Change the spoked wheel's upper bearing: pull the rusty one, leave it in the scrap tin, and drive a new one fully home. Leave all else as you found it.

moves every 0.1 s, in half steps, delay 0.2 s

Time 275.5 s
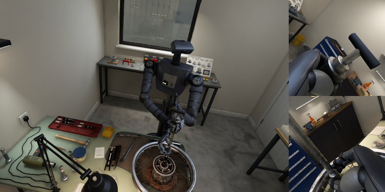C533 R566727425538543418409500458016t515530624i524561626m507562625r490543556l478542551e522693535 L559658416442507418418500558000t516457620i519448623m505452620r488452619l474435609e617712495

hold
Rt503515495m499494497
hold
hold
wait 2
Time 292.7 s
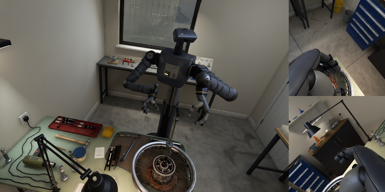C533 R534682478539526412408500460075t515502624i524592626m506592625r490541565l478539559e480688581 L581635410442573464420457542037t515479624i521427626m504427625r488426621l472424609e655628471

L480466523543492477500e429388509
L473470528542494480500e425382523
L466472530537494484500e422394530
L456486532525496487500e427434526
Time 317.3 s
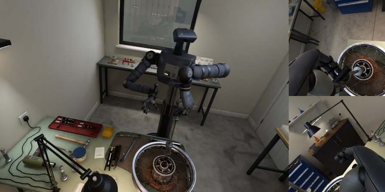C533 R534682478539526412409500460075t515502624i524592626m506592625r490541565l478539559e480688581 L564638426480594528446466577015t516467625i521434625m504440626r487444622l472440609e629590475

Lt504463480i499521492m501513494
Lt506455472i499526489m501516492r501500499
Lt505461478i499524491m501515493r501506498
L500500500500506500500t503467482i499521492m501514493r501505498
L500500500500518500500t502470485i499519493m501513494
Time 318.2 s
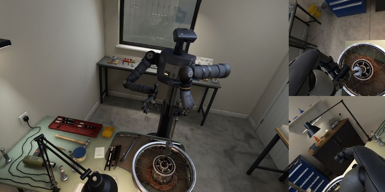C533 R534682478539526412409500460075t515502624i524592626m506592625r490541565l478539559e480688581 L564638426484594530457466584010t517463623i520435625m505440626r488445620l473441609e630591474

L494500502500590500500
L493500504500592500500
L494500506500592500500e511518494
L494500506500594500500t502467482i499522491m501514493e504516494
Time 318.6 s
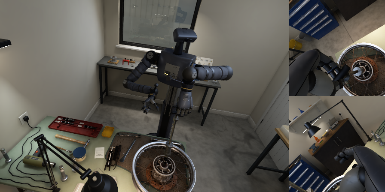C533 R535682478539526412409500460075t515502624i524592626m506592625r490541565l478539559e480688581 L564638426504594534512466593010t517463623i521435625m504440626r487445620l473441609e634594473

L494500508500594500500t503463479i499525490m501515493r501502499e499520492
L495498510500592500500t504459475i499527488m501517492r501503499e493522492
L497498509500592500500e487520492
L497498509500594500500e480518492
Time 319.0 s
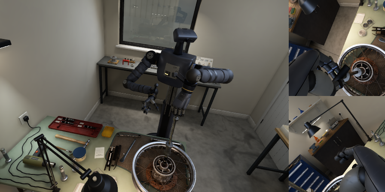C533 R535682478539526412409500460075t515502624i524592626m506592625r490541565l478539559e480688581 L564638426526594523570466563010t517463623i519435625m504440626r488446620l473441609e635598471

L498500513502594499500t504457473i491524489m501516492e475516494
L501498515502594499500e472514497
L504498513502594499500e467512496
L506500511502592499500e465508497
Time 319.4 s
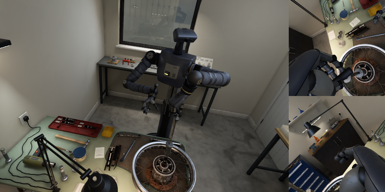C533 R534682478539526412408500460075t515502624i524592626m506592625r490541565l478539559e480688581 L564638425534594503593466511010t516465624i531439625m504441625r488444621l473441609e631602470

L503498509502582499500
L503498508502570499500
L503498508502554499500
L504498507499536498500
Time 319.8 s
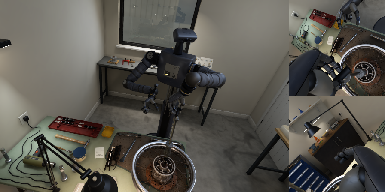C533 R534682478539526412408500460075t515502624i524592626m506592625r490541565l478539559e480688581 L564638426526594479575466443010t515464623i524437625m504440626r488445621l473441609e624604469

L504498505499518498500
Lt507457473i496525488
hold
hold
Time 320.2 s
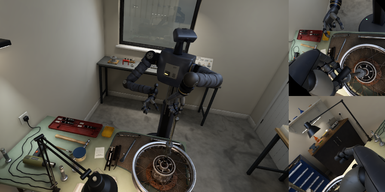C533 R534682478539526412409500460075t515502624i524592626m506592625r490541565l478539559e480688581 L564638426519594472555466424010t515464623i523437625m504440626r488445621l473441609e621605469

Lt506458477m501514493
L504498505501500497500t502479492i492511496m500507497r500502499
Lt500499500i499499500m499500500r499500500
Lt500501499i500497500m499498500r500498500l500498500
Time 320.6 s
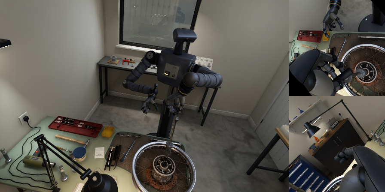C533 R534682478539526412409500460075t515502624i524592626m506592625r490541565l478539559e480688581 L564638426519594472555466424010t516466624i531440624m504441626r488443621l473441609e621605469

Lt501502499i503496500m500497500r500497500l500496500
Lt501502499i502496500m500496499r500496500l500495500
Lt501510500i499490501m500491500r500489500l500489500
Lt500511501i497491501m500491500r500489500l500490500
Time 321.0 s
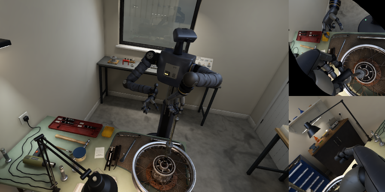C533 R534682478539526412409500460075t515502624i524592626m506592625r490541565l478539559e480688581 L564638427519594472555466423016t515469624i530437624m504439626r488442621l473439609e620605469

Lt500508501i494495501r500490500l500491500
Lt500502500i494500500
hold
L501494502t500499500i496501500
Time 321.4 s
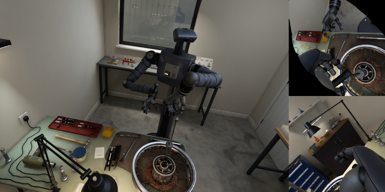C533 R534682478539526412409500460075t515502624i524592626m506592625r490541565l478539559e480688581 L564638427520594472555466423035t515479624i527427625m504429626r488430621l473428609e620605469

L503488501
L500480500500490500500
L497474499500478500500
L497474499500458500500
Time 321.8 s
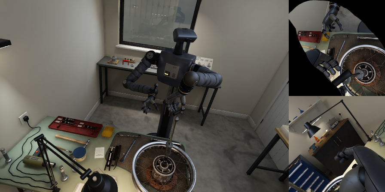C533 R534682478539526412409500460075t515502624i524592626m506592625r490541565l478539559e480688581 L564637427520594472555466423034t515478624i522429625m504429626r488428621l473426609e620604469

L497478499500438500500e521482506
L499486496498418501500e532482502
L499494496498404501500e540488501
L499498496500398500500
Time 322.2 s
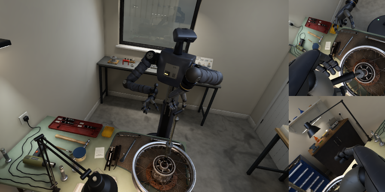C533 R534682478539526412409500460075t515502624i524592626m506592625r490541565l478539559e480688581 L564632427528594480576466444034t515478624i521429625m504429626r488428621l473426609e621601470

L499498496501396502500
L498500494501394502500e534482508
L498500494500394500500
L501498496500396500500
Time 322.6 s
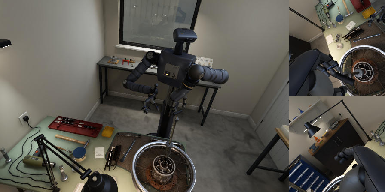C533 R535682478539526412409500460075t515502624i524592626m506592625r490541565l478539559e480688581 L564631427534594504593466512034t515478624i521429625m504429626r488428621l473426609e630599471

L503500497500396500500e512476511
L503500497501396502500
L503500497501396502500
L505500496500396500500e485476511
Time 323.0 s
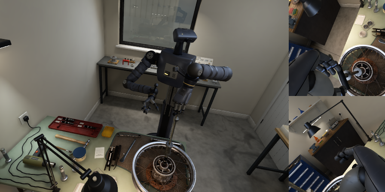C533 R534682478539525412409500460075t515502624i524592626m506592625r490541565l478539559e480688581 L564631426521594527556466575034t515478624i521429625m504429626r488428621l473426609e634594473

L504500499499396498500
L503504501500406500500
L503514501500420500500e478492503
L504524499500440500500e484496501
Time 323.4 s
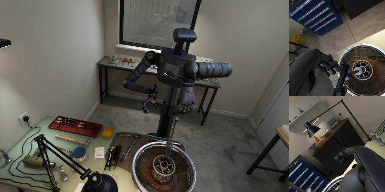C533 R535682478539526412409500460075t515502624i524592626m506592625r490541565l478539559e480688581 L564631426498594534495466594034t515478624i521429625m504429626r488428621l473426609e631589475

L504526499500462500500
L502526499500480500500
L500520500t500499500i500502500m500503500r500501500l500501500
L501512502t500495500i500505500m500506500r500504500l500505500
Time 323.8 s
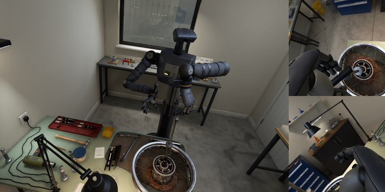C533 R534682478539525412409500460075t515502624i524592626m506592625r490541565l478539559e480688581 L564636426480594527445466576034t515478624i521429625m504429626r488428621l473426609e628589475

L501504502i500505500
Lt500496500i500505500m500506500r500504500l500505500
Lt500496500i500505500m500506500r500504500l500505500
Lt500496500i500506500m500506500r500504500l500505500
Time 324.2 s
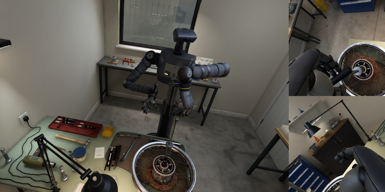C533 R534682478539526412409500460075t515502624i524592626m506592625r490541565l478539559e480688581 L564639426479594527443466575026t515474624i521433626m504433626r488431621l473430609e628590475

Lt500496500i500506500m500501499r500504500l500505500
Lt500496500i500500499r500504500l500505500
Lt500496500i500499499r500504500l500505500
Lt500496500r500504500l500505500
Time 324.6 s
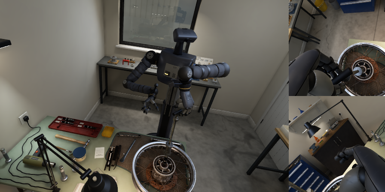C533 R535682478539526412409500460075t515502624i524592626m506592625r490541565l478539559e480688581 L564639425479594527443466575017t515470624i521438626m504438626r488436621l473436609e628590475

Lt499496500r500504500l500506500
Lt499498500i500499500r500499500l500505500
Lt501487496i500507498m501504499r500502499l500498500
Lt504470486i499517494m501509496r501505498
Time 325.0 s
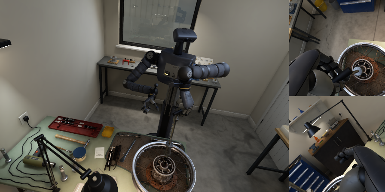C533 R534682478539526412409500460075t515502624i524592626m506592625r490541565l478539559e480688581 L564639426479594527443466575015t515466625i521436625m504436625r487439622l472442609e628590475

Lt507457473i499526489m501514494r501507498
L498500501500506500500t506457472i499526488m500514493
L500500500500516500500t505458473i498527488m500515493r500507498
L497500499500534500500t505459474
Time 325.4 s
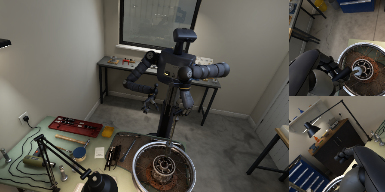C533 R534682478539526412409500460075t515502624i524592626m506592625r490541565l478539559e480688581 L564639426479594527443466575011t516463624i522436625m504437625r488439621l472440609e628590475

L497500499500554500500i502529487
L496500499500572500500m502514494r501505498e520508498
L494500500502584499500
L492500503502590499500
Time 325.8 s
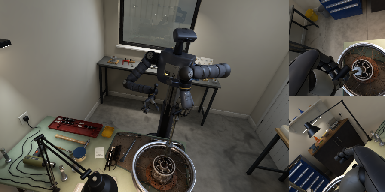C533 R534682478539525412409500460075t515502624i524592626m506592625r490541565l478539559e480688581 L564639426487594531464466587010t518462623i521435625m503438625r487442621l472440609e631591474

L492500503500592500500e519518494
L491498505500594500500t502459474r500504499e511516494
L492498507500594500500e506522492
L492498509500594500500e502522493
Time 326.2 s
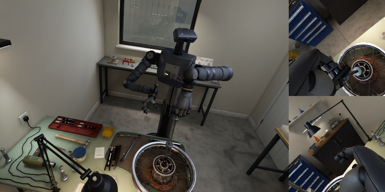C533 R535682478539526412409500460075t515502624i524592626m506592625r490541565l478539559e480688581 L564639426510594533526466590010t518462623i520436625m505439625r488443621l472440609e635594473

L492498509500594500500e493520492
L493498511500594500500e487520492
L496498512500594500500e480518492
L496498512502594499500e473516494
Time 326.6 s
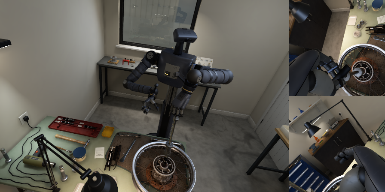C533 R535682478539526412409500460075t515502624i524592626m506592625r490541565l478539559e480688581 L564639426527594521574466558010t518462623i520435625m505438625r488443621l472440609e635599471

L498498513502596499500t501459474r501505498e468514494
L498498513500596500500e467510496
L500498513500594500500e463508497
L502498512502584499500e466506501
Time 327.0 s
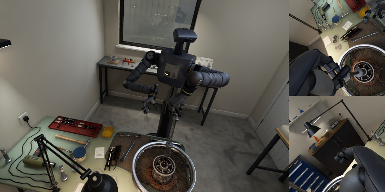C533 R535682478539526412408500460075t515502624i524592626m506592625r490541565l478539559e480688581 L564639426534594495593466487010t518462623i520436625m505439625r488443621l472440609e630603470

L502498512502572499500
L501498510501554497500
L501498510499536498500
L501498510500520500500
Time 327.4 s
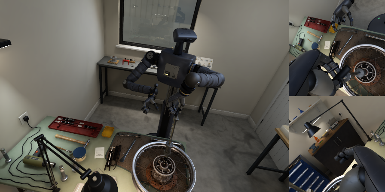C533 R534682478539526412408500460075t515502624i524592626m506592625r490541565l478539559e480688581 L564639426523594476567466434010t518462623i520436625m505438625r488443621l472440609e623604469

Lt500459474m500514493r500504498
hold
hold
Lt500471486i500519493m501509496r500503499
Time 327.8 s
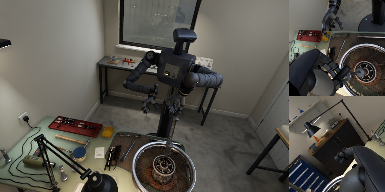C533 R534682478539526412409500460075t515502624i524592626m506592625r490541565l478539559e480688581 L564639426519594472555466424010t517462623i520436625m504439625r488443621l472440609e621604469

Lt500493498i500504499m501502499r500501500
Lt501501500i500499500m500499500r500499500l500499500
Lt501501500i500497500m500497500r501498500l500497500
L502498506t501501499i500496500m500496500r501496500l500496500
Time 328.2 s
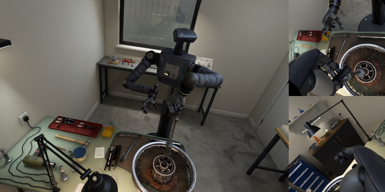C533 R534682478539526412409500460075t515502624i524592626m506592625r490541565l478539559e480688581 L564639426519594472555466424011t516463624i521436625m504438625r487442621l472440609e621604469

Lt501504499i500494500m500494500r500493500l500492500
Lt500512499i500491500m500492500r500489500l500488500
Lt499514500i500495500m500494500r499490500
Lt498508501i500499500
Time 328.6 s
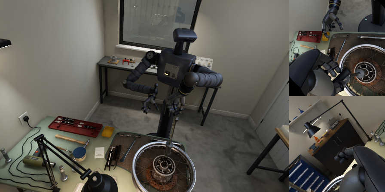C533 R535682478539526412409500460075t515502624i524592626m506592625r490541565l478539559e480688581 L564638427519594472555466423020t517468624i521432625m504434625r488438621l472436609e621604469

hold
L501496502
L500490500t500499500
L500484500500496500500t500499500
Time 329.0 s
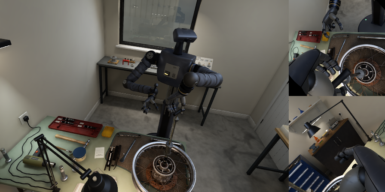C533 R534682478539526412409500460075t515502624i524592626m506592625r490541565l478539559e480688581 L564639427519594472555466423036t515479624i521428625m504428625r487428621l472426609e621604469

L498478501500486500500
L498474501500470500500
L497476499500446500500
L497480499500426500500e522484501
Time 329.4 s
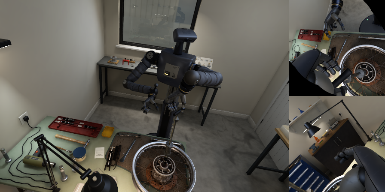C533 R534682478539526412409500460075t515502624i524592626m506592625r490541565l478539559e480688581 L564635427520594473558466426035t515478624i521428625m504428625r487428621l472426609e620603470

L499488496500410500500e532484502
L499496496500400500500e539486504
L498500494500396500500
L498500494500396500500
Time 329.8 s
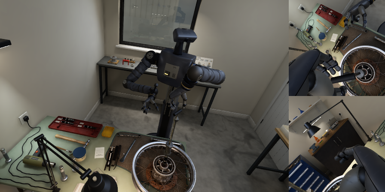C533 R534682478539525412409500460075t515502624i524592626m506592625r490541565l478539559e480688581 L564631427532594487588466466035t515478624i521428625m504428625r487428621l472426609e625600471

L498500494501396502500e530480509
L501500496501396502500
L503500497500396500500
L503500497500396500500e506476511
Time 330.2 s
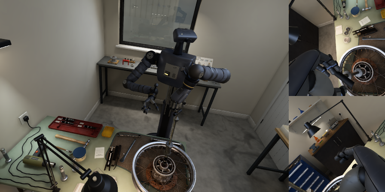C533 R534682478539526412409500460075t515502624i524592626m506592625r490541565l478539559e480688581 L564631426531594514586466539035t515478624i521428625m504428625r487428621l472426609e632597472

L503498497500394500500
L503500497500394500500
L503500497500396500500e480476511
L504502499500400500500
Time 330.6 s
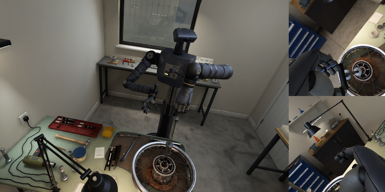C533 R535682478539526412409500460075t515502624i524592626m506592625r490541565l478539559e480688581 L564631426511594532532466589035t515478624i521428625m504428625r487428621l472426609e634592474

L504510501500412500500
L504518501500430500500
L502524499500452500500e485498501
L502528499500472500500
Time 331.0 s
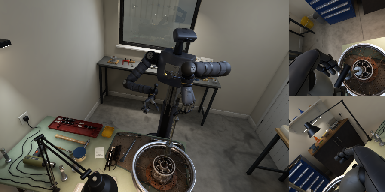C533 R534682478539525412409500460075t515502624i524592626m506592625r490541565l478539559e480688581 L564632426486594531463466586035t515478624i521428625m504428625r487428621l472426609e629588476

L500522500500488500500
L501516502t500495500i500504500m500505500r500504500l500505500
L501508502
Lt500495500i500504500m500505500r500504500
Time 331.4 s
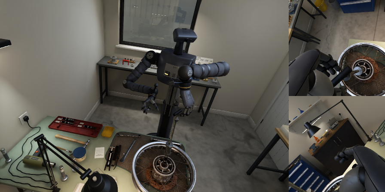C533 R534682478539526412409500460075t515502624i524592626m506592625r490541565l478539559e480688581 L564638426479594527443466575035t515478624i521428625m504428625r487428621l472426609e628589475

L500500500t500496500i500504500m500505500r500504500l501506500
Lt500496500i500504500m500505500r500504500
Lt500496500i500504500m500505500r500504500l500506500
Lt500496500i500505500m500505500r500504500l500505500
